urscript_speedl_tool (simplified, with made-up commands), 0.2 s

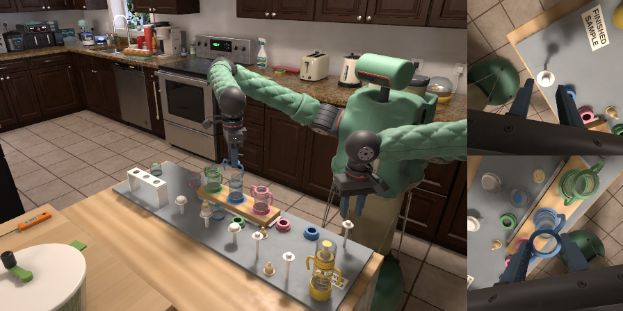R -9 522 1001, 0 100 0, -18 0 98, 47. L 328 578 779, 0 100 1, -98 0 -18, 34. Base. Camera 721, -1 45 89, 100 1 0

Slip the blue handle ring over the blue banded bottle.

right: speedl(in_tool([-0.031, 0.000, 0.099, 0.00, 0.00, 0.00]), a=5)
right: rq_move(157)
left: speedl(in_tool([0.001, 0.001, 0.001, 0.00, 0.00, 0.00]), a=5)
left: rq_move(177)
set_base([0.000, 0.000, 0.00])
